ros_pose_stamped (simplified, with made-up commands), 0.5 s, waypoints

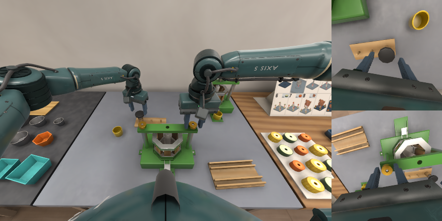R 385 -98 206, -1 0 -100, -4 100 0, 39. L 572 142 100, 0 0 -100, 36 93 0, 68. Base. Head 0 43. Camera 112 0 528, 73 0 -68, 0 -100 0
right_pose: {position: {x: 0.3855, y: -0.0975, z: 0.2059}, orientation: {x: 0.021, y: -1.000, z: 0.001, w: 0.003}}
right_gripper: {position: 0.0390}
left_pose: {position: {x: 0.5723, y: 0.1425, z: 0.0995}, orientation: {x: -0.186, y: -0.983, z: 0.001, w: 0.001}}
left_gripper: {position: 0.0678}
base: {forward: 0.0000, left: 0.0000, turn_left: 0.000}
head: {pan: -0.001, tilt: 0.750}

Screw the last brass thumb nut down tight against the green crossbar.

right_pose: {position: {x: 0.3852, y: -0.0979, z: 0.2065}, orientation: {x: 0.430, y: -0.903, z: 0.001, w: 0.002}}
right_gripper: {position: 0.0000}
left_pose: {position: {x: 0.5729, y: 0.1421, z: 0.1006}, orientation: {x: -0.186, y: -0.983, z: 0.001, w: 0.001}}
base: {forward: -0.0001, left: 0.0000, turn_left: 0.000}
head: {pan: -0.009, tilt: 0.750}
